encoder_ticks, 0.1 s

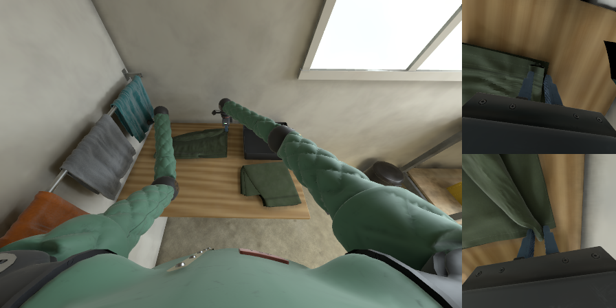R joints 62 0 -69 35 55 -75 -56, 995 36 813, 5 0 -100, 100 -1 5, 19. L joints 36 4 16 63 -20 -96 72, 901 470 813, -4 22 -97, 100 -1 -4, 22. Torso joints 853. Base. Head 0 52. Camera 144 3 1605, 61 0 -79, 0 -100 0
2750,2046,1258,2446,2678,1196,1416,19,2460,2089,2233,2762,1823,951,2862,22,853,0,0,2048,2048,2635

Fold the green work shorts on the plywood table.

2748,2050,1254,2456,2666,1213,1426,25,2460,2088,2235,2763,1827,966,2865,30,853,0,0,2048,2049,2635
